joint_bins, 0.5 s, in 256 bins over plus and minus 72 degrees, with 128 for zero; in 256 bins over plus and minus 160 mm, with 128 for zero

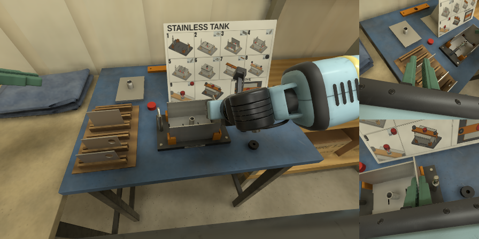R joints 131 40 -117 128 -138 71 100, 524 -158 99, 71 2 -71, 3 -100 0, 3. L joints 88 79 -47 115 -78 55 -11, 520 310 242, 57 -57 -59, -71 -70 0, 13. Torso joints 425. Base. Head -5 50. Camera 181 -7 464, 64 -6 -77, -9 -100 0

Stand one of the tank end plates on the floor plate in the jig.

125 128 127 127 124 128 129 0 128 128 128 128 128 128 128 30 128 128 128 128 128 128
